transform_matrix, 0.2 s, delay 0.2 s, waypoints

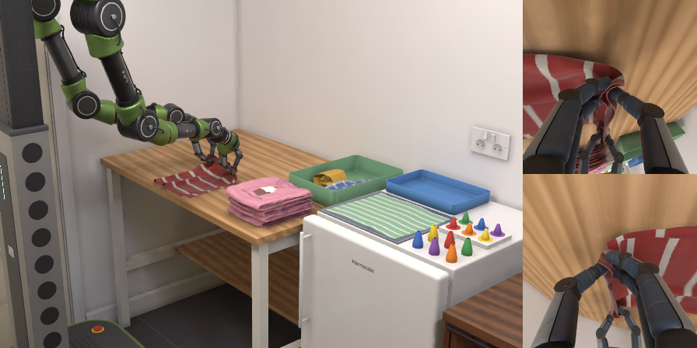R 660 -55 57, 28 21 -94, -96 3 -28, 0, tips 0 -8 145, 12 3 147, -12 3 147. L 660 99 59, 28 -20 -94, 96 3 28, 0, tips 0 6 144, 12 -6 148, -12 -5 147. Base. Camera -856 -2229 956, 57 75 -33, 80 -61 0
right matrix: 0.032 -0.959 0.280 0.660 -0.977 0.028 0.209 -0.055 -0.209 -0.281 -0.937 0.057; gripper: 0.000; thumb: 0.000 -0.008 0.145; index: 0.012 0.003 0.147; middle: -0.012 0.003 0.147
left matrix: 0.031 0.958 0.284 0.660 0.978 0.029 -0.205 0.099 -0.204 0.284 -0.937 0.059; gripper: 0.000; thumb: 0.000 0.006 0.144; index: 0.012 -0.006 0.148; middle: -0.012 -0.005 0.147
base: 0.000 0.000 0.000

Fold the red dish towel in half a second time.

right matrix: 0.024 -0.969 0.244 0.683 -0.978 0.028 0.209 -0.056 -0.209 -0.244 -0.947 0.030; thumb: 0.000 0.024 0.124; index: 0.012 -0.024 0.130; middle: -0.012 -0.024 0.130
left matrix: 0.024 0.968 0.248 0.683 0.977 0.030 -0.210 0.100 -0.210 0.247 -0.946 0.032; thumb: 0.000 -0.025 0.124; index: 0.012 0.022 0.131; middle: -0.012 0.022 0.131
